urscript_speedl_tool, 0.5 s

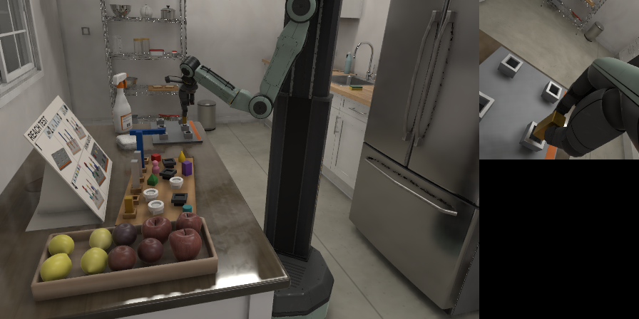R -243 446 1623, 1 100 0, -21 1 98, 4, tips 21 40 148, 22 73 150, 8 54 76, -13 52 68. Base. Camera 1462, 2 39 92, 100 -4 0

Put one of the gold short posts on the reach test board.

speedl(in_tool([-0.004, -0.002, 0.007, -0.07, 0.02, -0.07]), a=5)
rq_move(255)
set_thumb([0.000, 0.000, 0.000])
set_index([0.000, 0.000, 0.000])
set_middle([0.000, 0.000, 0.000])
set_ring([0.000, 0.000, 0.000])
set_base([0.000, 0.000, 0.000])
